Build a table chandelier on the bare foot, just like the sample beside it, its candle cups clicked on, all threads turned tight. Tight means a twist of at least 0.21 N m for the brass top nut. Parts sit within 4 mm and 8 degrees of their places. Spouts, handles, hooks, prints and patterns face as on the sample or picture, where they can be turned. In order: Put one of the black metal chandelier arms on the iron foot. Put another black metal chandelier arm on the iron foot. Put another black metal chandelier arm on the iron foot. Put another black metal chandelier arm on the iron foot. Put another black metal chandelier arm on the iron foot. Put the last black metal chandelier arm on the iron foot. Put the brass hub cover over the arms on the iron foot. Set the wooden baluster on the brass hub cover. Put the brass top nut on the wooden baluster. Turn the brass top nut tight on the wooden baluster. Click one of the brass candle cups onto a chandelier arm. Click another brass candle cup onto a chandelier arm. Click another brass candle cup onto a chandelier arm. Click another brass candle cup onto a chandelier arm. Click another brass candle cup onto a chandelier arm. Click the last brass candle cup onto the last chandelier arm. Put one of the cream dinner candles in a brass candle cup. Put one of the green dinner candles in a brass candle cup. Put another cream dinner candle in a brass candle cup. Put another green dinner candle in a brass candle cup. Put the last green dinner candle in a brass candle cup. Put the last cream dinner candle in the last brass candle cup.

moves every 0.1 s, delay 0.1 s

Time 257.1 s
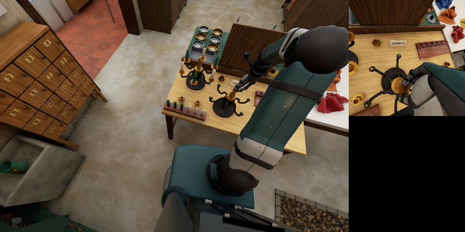C563 R592658378442580486578560521021t511527624i525561624m505566624e572544313

R500501499499507501500
R500502499499505500500
Rt511539482
hold
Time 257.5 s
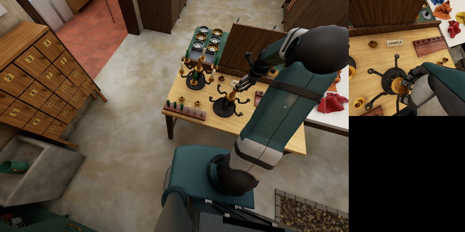C563 R592658378441580489579560516021t510527624i525561624m505566624e572544313

hold
Rt512539481m500483494
hold
hold
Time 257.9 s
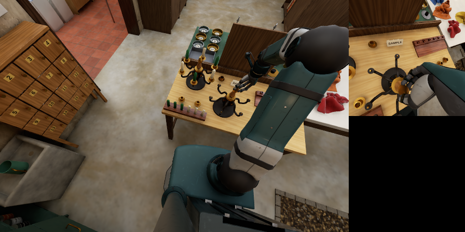C563 R592658378441580489579560516021t511527624i525561624m506566624e572544313

R500504500
R500506500
R500506500499505501500
R500505499499510501500t512540481i496486495m500484495
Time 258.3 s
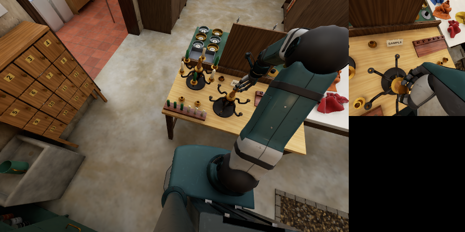C563 R592659378441580491579560514022t512526624i525561624m506565623e573544313

R499505499499512501500
R499505499499511501500
R499505500499507501500
R499505500
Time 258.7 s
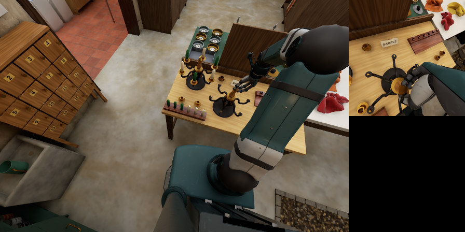C563 R592658378440580499580560503022t511526624i523561624m506565624e572543312

Rt515541481
hold
hold
hold
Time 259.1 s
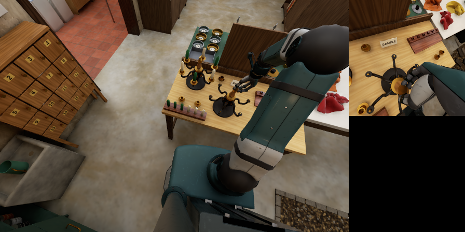C563 R592658378440580499580560503022t512526624i523561624m506565624e572543312

hold
hold
hold
hold
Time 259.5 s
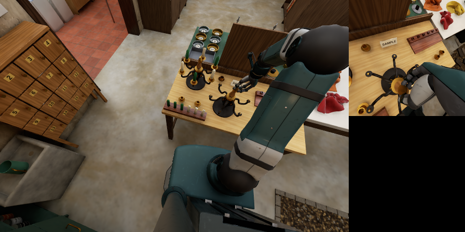C563 R592658378440580499580560503022t512526624i523561624m506565624e572543312

Rt514542480m499485495
hold
hold
hold
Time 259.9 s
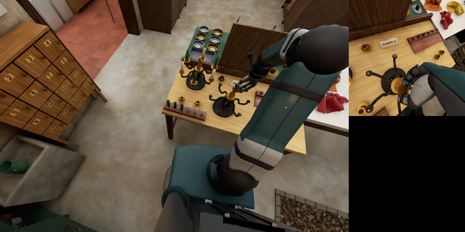C563 R592658378440580499580560503022t513526624i523561624m506564624e572543312

hold
hold
hold
hold
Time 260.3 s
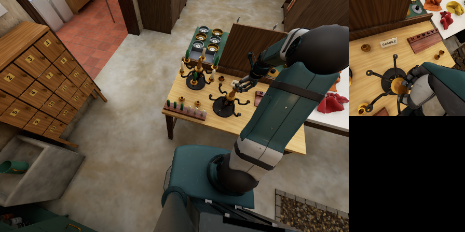C563 R592658378440580499580560503022t514526624i523561624m506564624e572543312

hold
hold
hold
hold
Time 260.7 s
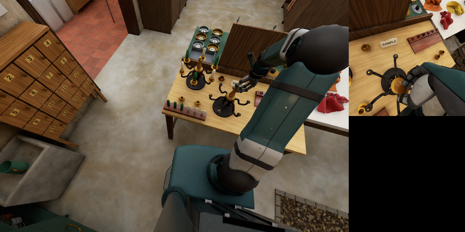C563 R592658378440580499580560503022t514525624i523561624m506564624e572543312

hold
hold
hold
hold
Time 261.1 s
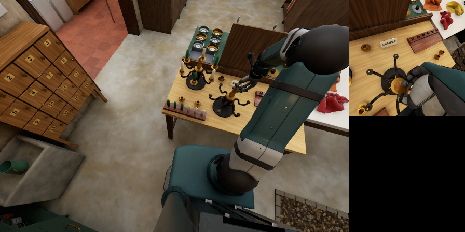C563 R592658378440580499580560503022t515525624i523561624m506564624e572543312

R499503500t510533487i498490496m500490496
R499501500t504512497i499497499m500497499
Rt500499500i500501500m500501500
Rt499496500i500502500m500503500
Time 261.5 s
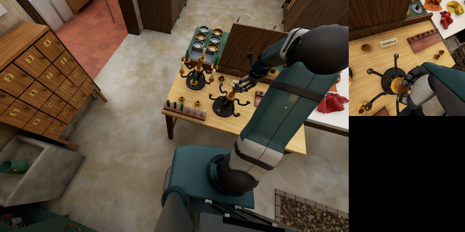C563 R592658378440580499580560502024t515524624i523563624m506565624e572543312

Rt500495500i500504500m500505500
Rt500490500i500514501m500513501
R500500500500501500500t500493500i500516501m500510501
Rt500497500i500510501m500505501
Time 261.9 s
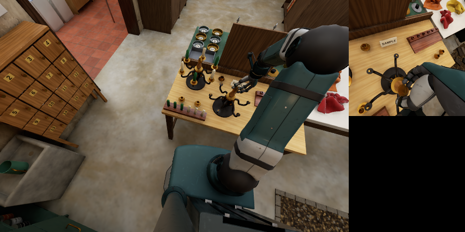C563 R592659378440580499580560502041t515517624i523572625m506574625e572543312

Rt500501500i500501500
hold
hold
R500495500t501504500m500498499
R500489500t501512498i500496499m500494498
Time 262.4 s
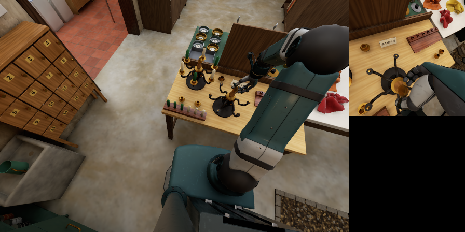C563 R592658378440580499580560501044t515517624i523576625m506576626e572543311

R500480499500499500500t501505499i500498500m500497499
R501474498501498500500t501512498i500494500m500494499
R506480494502497499500t499495501i501500501m501503501
R513490489504496498500
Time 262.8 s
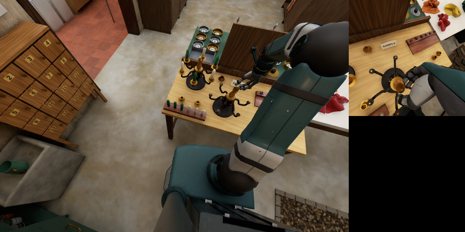C563 R593649377441580499580559504029t516527623i523572625m506570624e571539307

R521503483505495497500t499492501
R526514478506494496500i500501500
R529522475507493494500
R531527473507493493500
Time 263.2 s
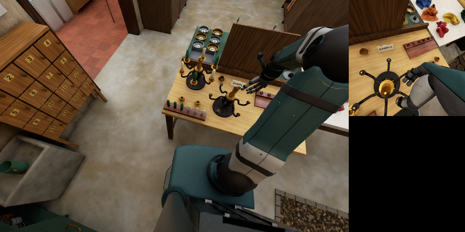C563 R604654368446584501583553517040t515519624i524574626m507575625e574537302

R532529472507493492500
R532529471506492491500
R532528471505492490500
R532528471505493489500
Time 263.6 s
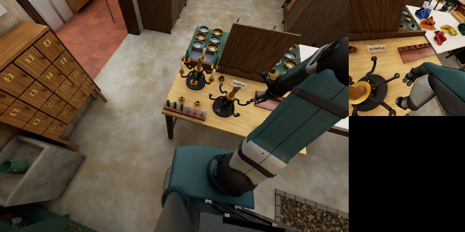C563 R618667356457590504586540531040t515519624i524574625m507575625e582539300

R532528471504493488500
R531529471502493488500
R530531473501492488500
R529533474501492487500
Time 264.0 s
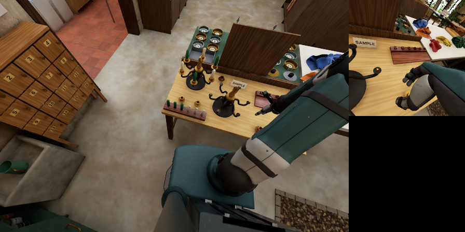C563 R632680345473596504588523543040t515519624i524574625m507575625e592545300

R527536476500492486500
R523539478499491486500
R517537484499492488500
R511532490499493490500
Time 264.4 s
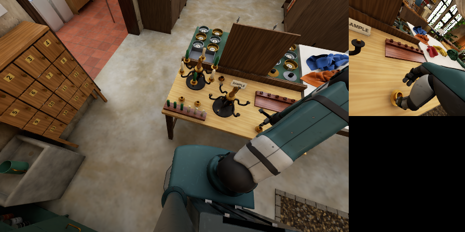C563 R642696336492600501584506554040t515519624i524574625m507575625e604558302

R505523495499494493500
R501514497499496496500
R500506499500498498500
hold
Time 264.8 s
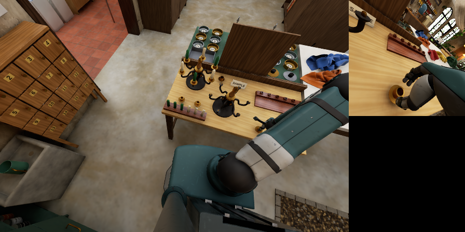C563 R644703335500600500581501559040t515519624i524574625m507575625e608564304

hold
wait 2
R500506500
R500512500
R501514500
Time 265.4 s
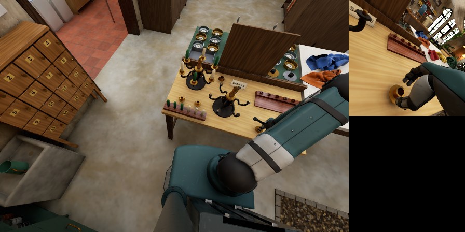C563 R644705335500600500581500559040t515519624i524574625m507575625e610567305

R500512500
R500507500
hold
hold
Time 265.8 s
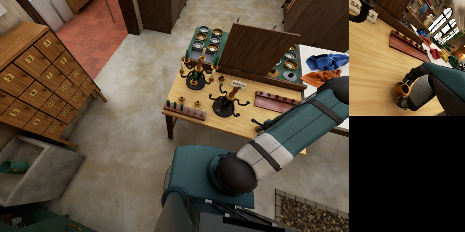C563 R644709335500600500581501559040t515519624i524574625m507575625e611570306

hold
Rt500505500i500495500m500495500
hold
Rt500505500i500495500m500495500
Rt500504500i500494500m500495500
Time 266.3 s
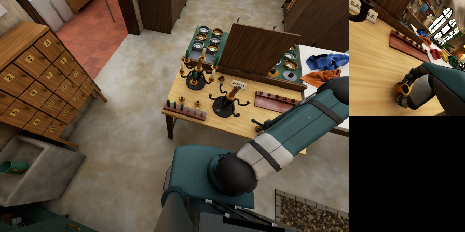C563 R644709335500600500581500559031t515524624i524569626m507570625e611570306

Rt500503500i500495500m500495500
Rt500504500i500494500m500495500
Rt500501500i500499500m500495500
Rt500502499i499498499m500499499
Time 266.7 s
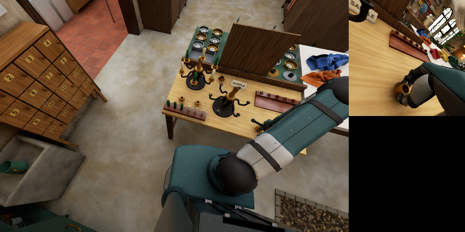C563 R644709335500600500581500559024t515526625i524564626m507565626e611570306

Rt501510497i499495498m499496498
Rt502518495i499492497m499494497
Ri499492498m499493498
Rm500493497
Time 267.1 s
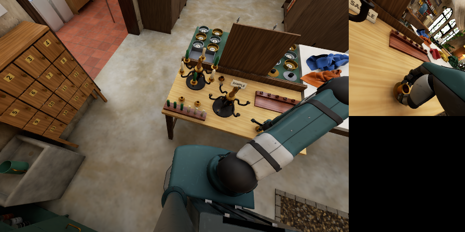C563 R644709335500600500581500559021t515528624i524564625m506564625e611570306

Ri498491498
hold
Rt502516495m500493497
R500497500t502517495
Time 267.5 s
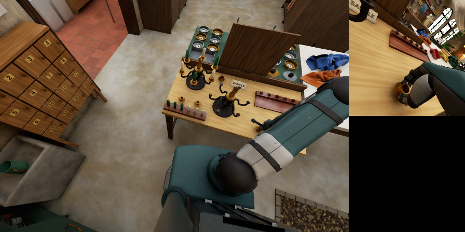C563 R644709335500600500581500559021t515528624i524564626m506564625e611570306

R500491500i499490497
R498480502m500492497
R495469507500499500500
R491461514500497500500
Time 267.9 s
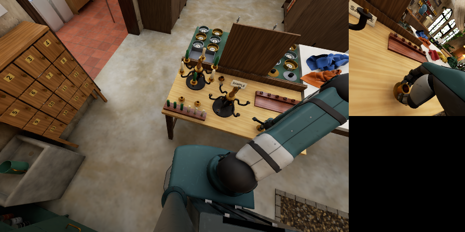C563 R643701336500600500580500560021t515528624i524564626m507564625e607562304

R486458523500495501500
R481460531500493501500
R478464535500492501500
R476468539500491501500
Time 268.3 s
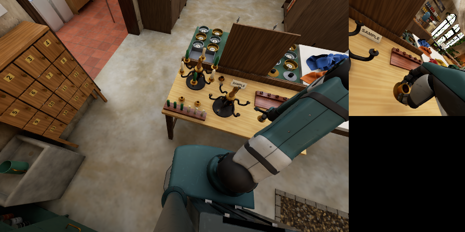C563 R636684348498600500574501567021t515528624i524563626m507564625e594549303

R474472542501491501500
R474476541501491501500
R475480538500492501500
R480485530500494501500
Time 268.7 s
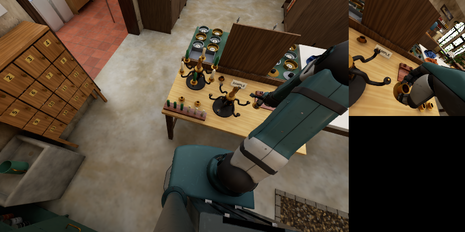C563 R625673365497600500564502577021t515528624i524563626m507564625e584544305

R487491520500496501500
R492495512
R496498505501499500500
hold
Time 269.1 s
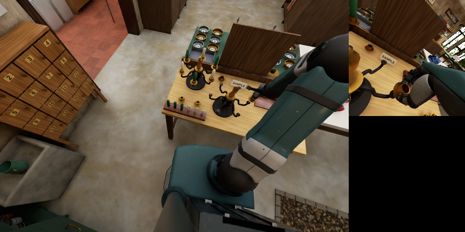C563 R621670371497600501561502579021t515528624i524563626m507564625e581543306

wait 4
R500500500
hold
hold
R500503500500501501500
R500507500501502501500
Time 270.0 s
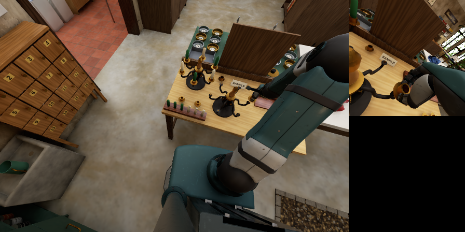C563 R621671371496600501561502579021t515528624i524563626m507564625e581543307

R500512500502503501500
R500514500502503501500
R500512500502503501500
R500509499501503501500
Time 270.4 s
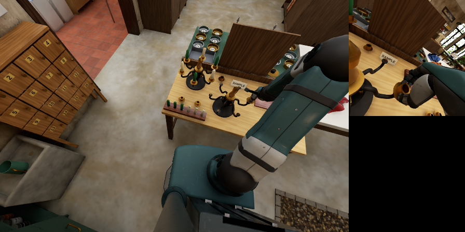C563 R621676371494600504565501576021t515528624i524563626m507564625e583547310

hold
R500501500
R499500500500500500500
hold
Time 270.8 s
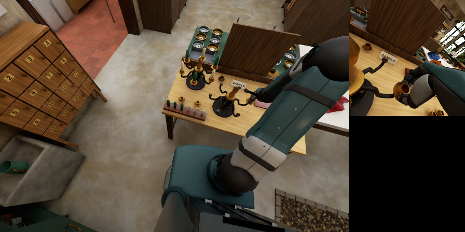C563 R621677371494600504566501575021t515528624i524563626m507564625e584547310

R500500500
R500502500
R500505500
R500508500
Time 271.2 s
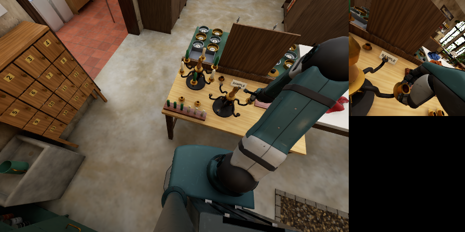C563 R621678371494600505566501575021t515528624i524563625m507564625e584548311

R500512500
R500514500
R500516499
R499515499
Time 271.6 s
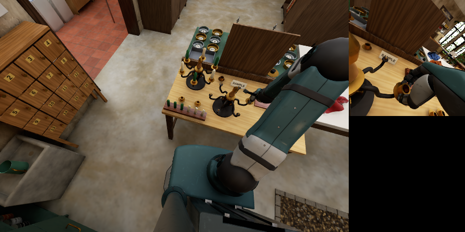C563 R621679372494600505566500575021t515527623i524563625m507563624e585549312

hold
hold
R499509499
R499503499
R499498499
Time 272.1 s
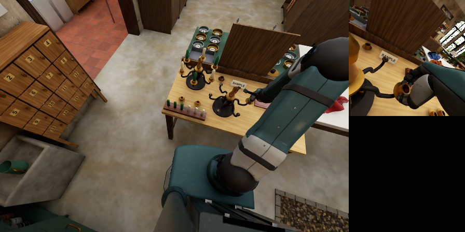C563 R621678371493600505566501575021t514527623i524563625m507563624e585548312

R499493499
R500493499
hold
hold
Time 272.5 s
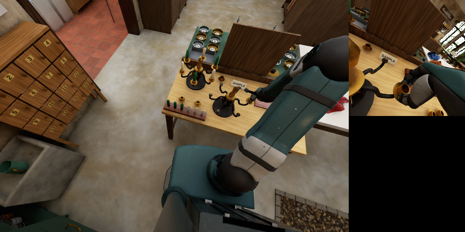C563 R621676371494600504566501575021t515527624i524563625m507563624e584547310

hold
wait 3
R502499500t502526491i497487495m499489495
R503499500500501500500t502528490i497486495m499488495
R505499500t502530489i497484494m499487494
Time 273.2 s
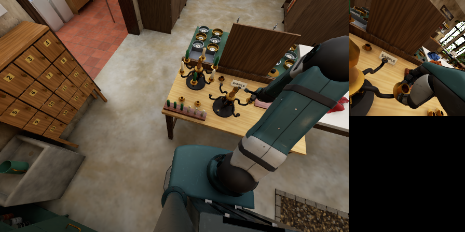C563 R621676371494600504566501575020t515527624i524563625m507563624e584547310

R507499500m499487495
R508499500501501500500i498485495
R507499500m499488495
R506498500
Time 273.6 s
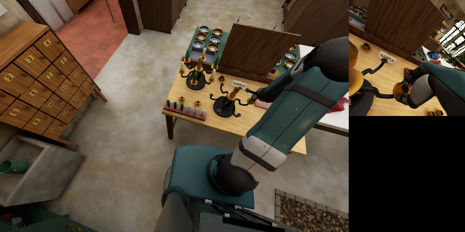C564 R623677371494600505567501574020t515527624i524562625m506562625e585547310

R504498500500500500500
hold
hold
hold
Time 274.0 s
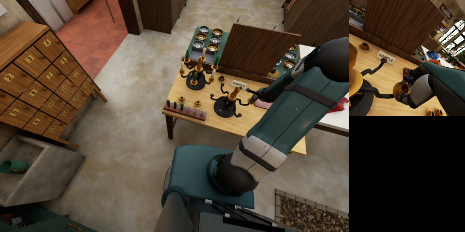C564 R624677371494600504567501574020t515528624i525562625m506562625e585547310

hold
hold
hold
hold
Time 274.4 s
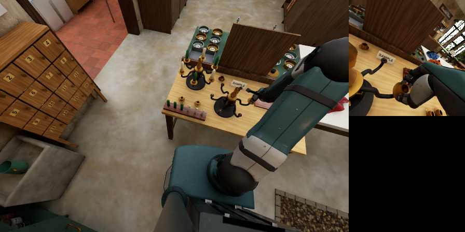C563 R624677371494600504567501574020t515528624i525562625m506562625e585547310

hold
hold
R503499500
R506499500500501500500
R509498501501502500500
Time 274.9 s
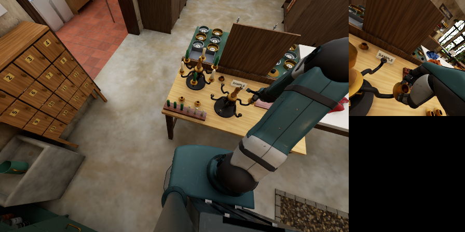C564 R625677370494600504568501574020t515528624i525562625m506562624e586548309

R512498501501502500500
R513498500
R513498500500502500500
R513498500
